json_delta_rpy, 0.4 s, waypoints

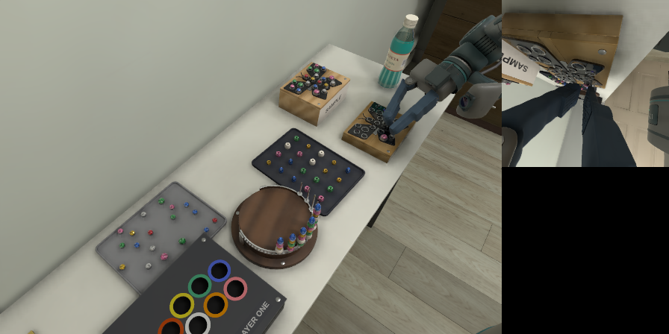R 334 -449 56, 49 70 -51, -82 57 0, 10. Base. Camera 410 145 565, 25 -58 -78, -92 -39 0

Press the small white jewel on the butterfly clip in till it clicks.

{"arm": {"position": {"x": 1.3, "y": 3.0, "z": -12.0}, "rotation": {"roll": -0.3, "pitch": -0.1, "yaw": 0.0}}, "base": {"forward": -0.1, "left": -0.2, "turn_left": 0.0}}
